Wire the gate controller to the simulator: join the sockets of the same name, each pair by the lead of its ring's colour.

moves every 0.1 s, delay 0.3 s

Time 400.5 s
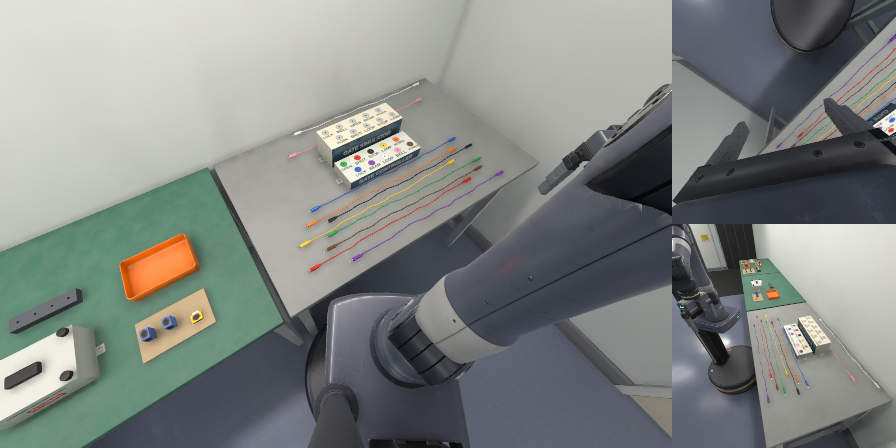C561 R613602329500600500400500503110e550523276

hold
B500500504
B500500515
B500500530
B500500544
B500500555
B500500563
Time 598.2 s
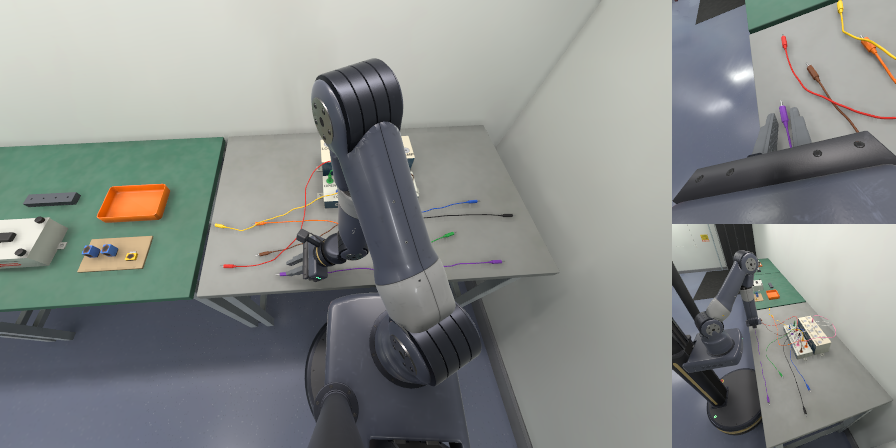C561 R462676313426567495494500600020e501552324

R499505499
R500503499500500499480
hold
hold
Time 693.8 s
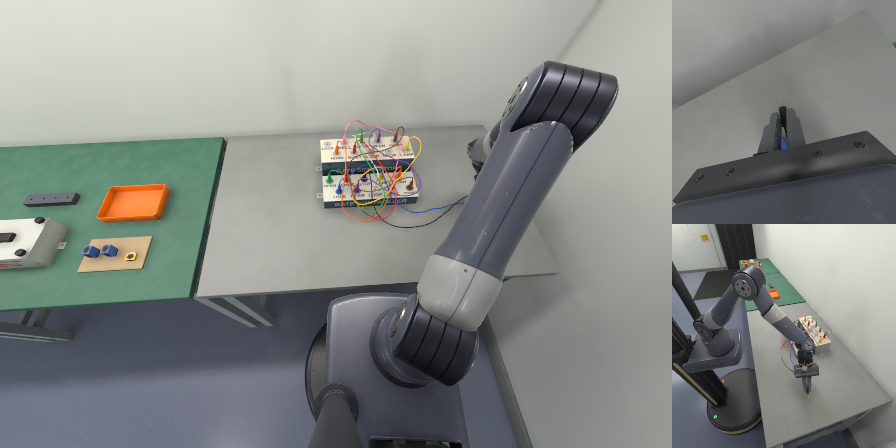C561 R620665373551586494488500401011e564552325

R461486518504508517500
R462485518504508517500
R462485518505507517500
R462485518506507517500
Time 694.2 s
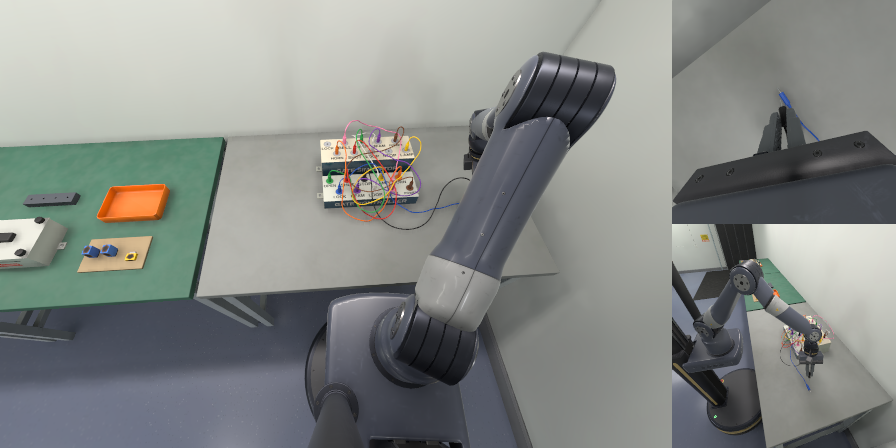C561 R604660381527596494477500403011e561549324

R463485518506508517500
R464485518506508516500
R463484519506507516500
R462484520507507516500
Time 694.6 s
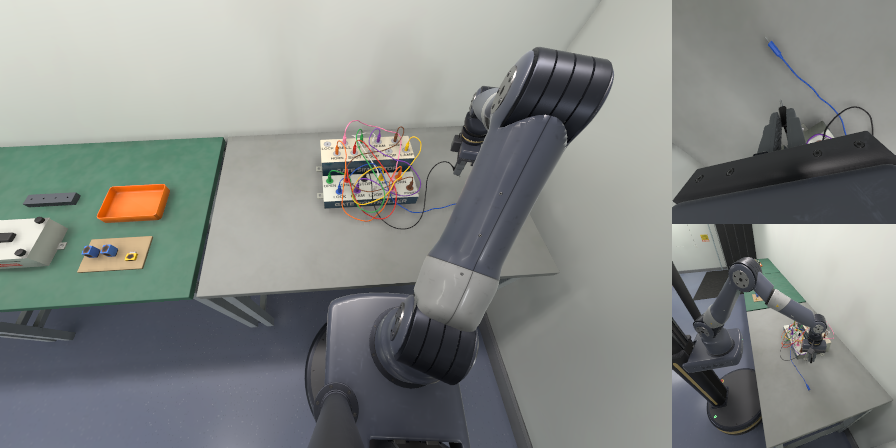C561 R587653390501600500466500406011e559548324

R463484520508507516500
R464483519508508516500
R463483519508508515500
R463483519509507515500
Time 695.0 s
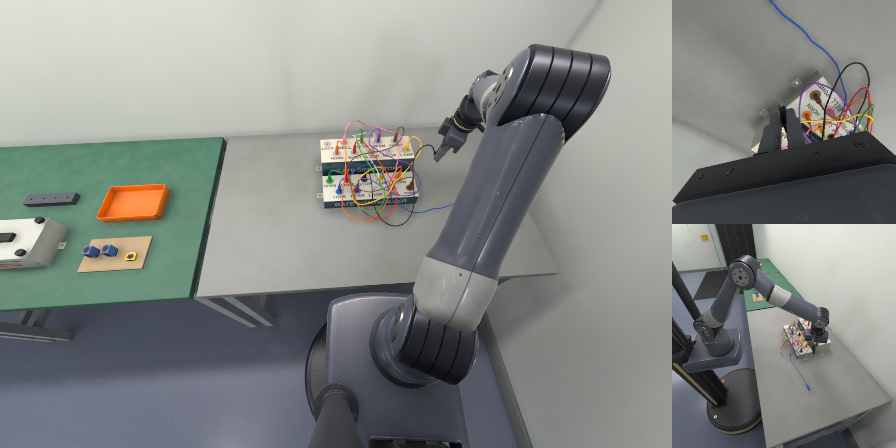C561 R570646399478597511456500410011e557547323

R464482520510507515500
R465483520510507515500
R467489518509506513500
R477508513507505509500
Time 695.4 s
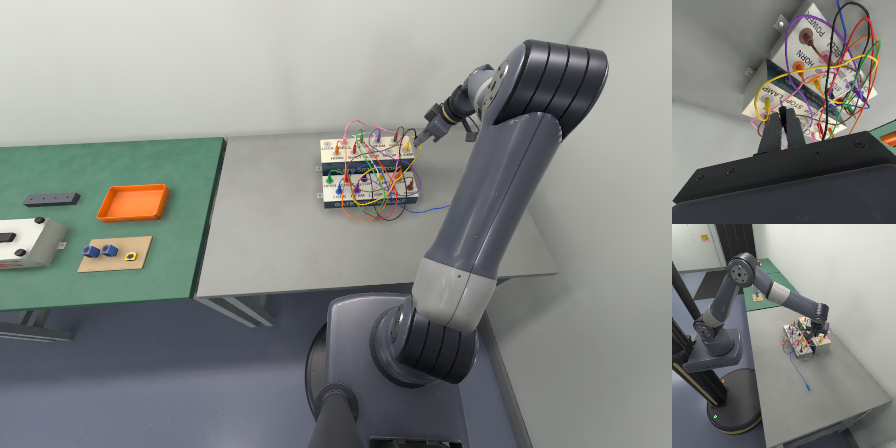C561 R554639408459587526446500416011e554545322

R487528507504503505500
R495533503502501503500
R499526500
R501517499
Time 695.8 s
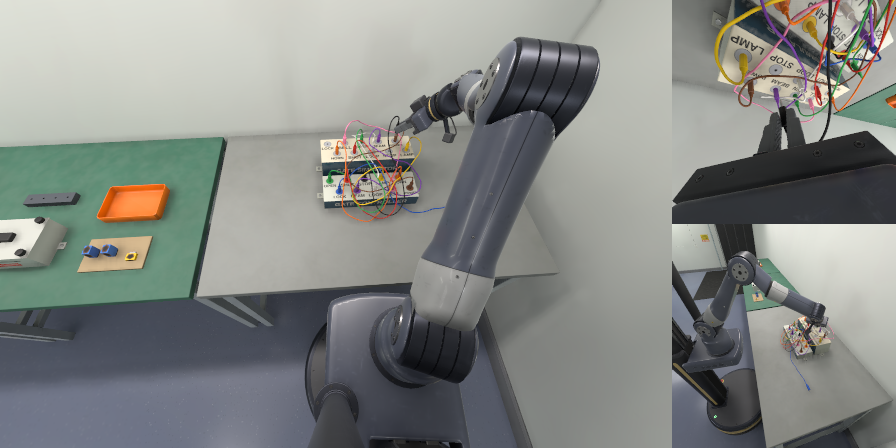C561 R543637414449577539439500420011e553545323

R500510499
R500505499
hold
R500500499
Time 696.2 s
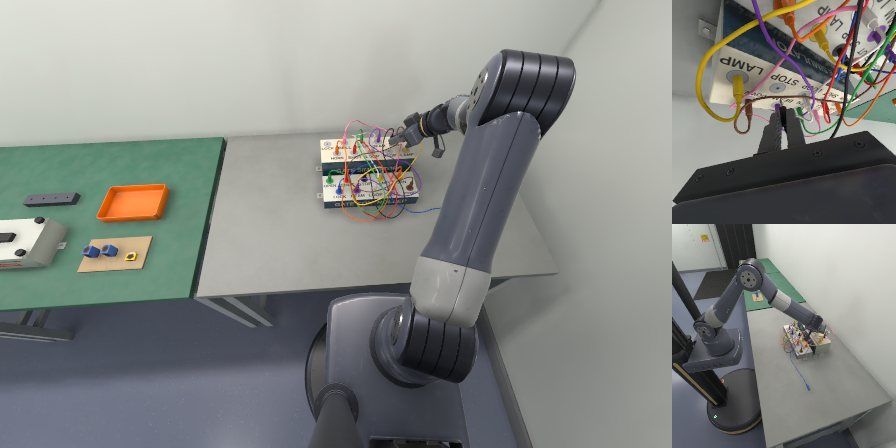C561 R541650415447575541439500421011e554551329

hold
hold
R500505499
R501510499
R501511499
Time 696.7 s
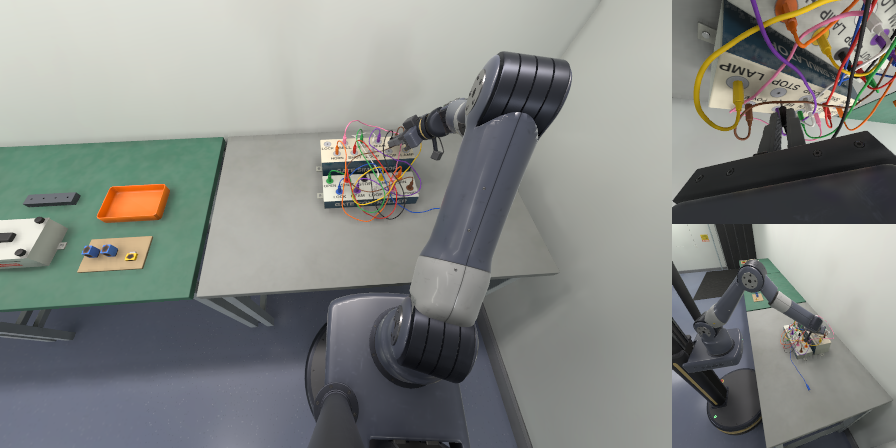C561 R541651415447575541439500421011e554552329

R500509499
hold
hold
R500502499
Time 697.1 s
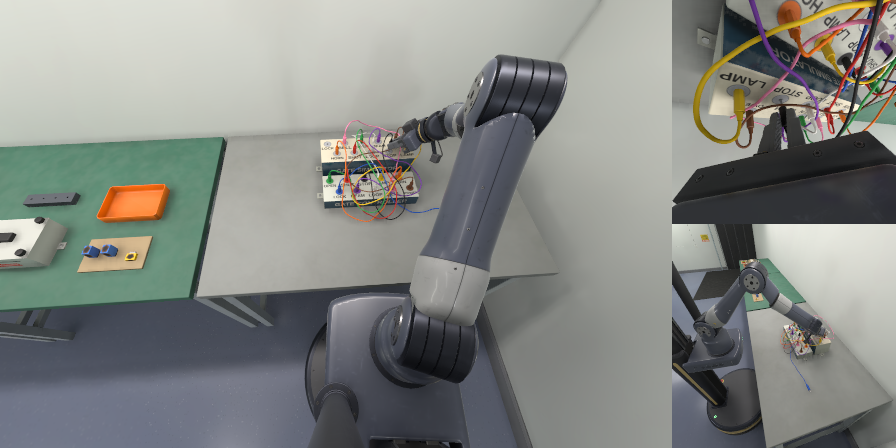C561 R541654415448575541439500421011e554554331

hold
R500503499
R500506499
R500510499
R500513499
